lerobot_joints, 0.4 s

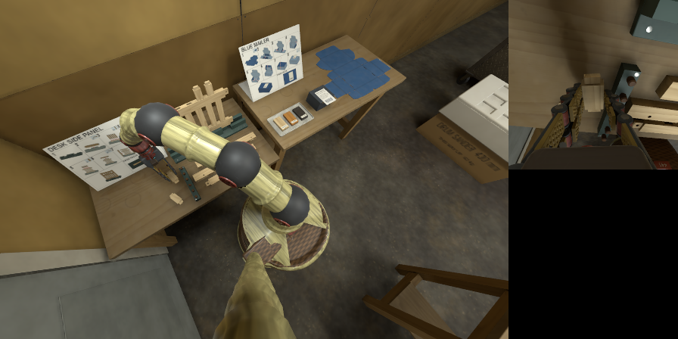R joints -25 48 24 63 8 65 14, 586 299 69, -36 -2 -93, 10 -100 -1, 33. Torso joints 187. Base. Camera 27 160 954, 30 -25 -92, -63 -77 1
{"j1.pos": -24.9, "j2.pos": 48.2, "j3.pos": 23.9, "j4.pos": 62.9, "j5.pos": 8.4, "j6.pos": 64.6, "j7.pos": 14.3, "grip.pos": 25, "t1.pos": 187.4, "forward.pos": 0.0, "left.pos": 0.0, "turn_left.pos": 0.0}

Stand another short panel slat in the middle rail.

{"j1.pos": -23.0, "j2.pos": 25.1, "j3.pos": 29.7, "j4.pos": 80.8, "j5.pos": 5.3, "j6.pos": 48.2, "j7.pos": 14.5, "grip.pos": 18, "t1.pos": 187.5, "forward.pos": -0.1, "left.pos": 0.1, "turn_left.pos": 0.0}
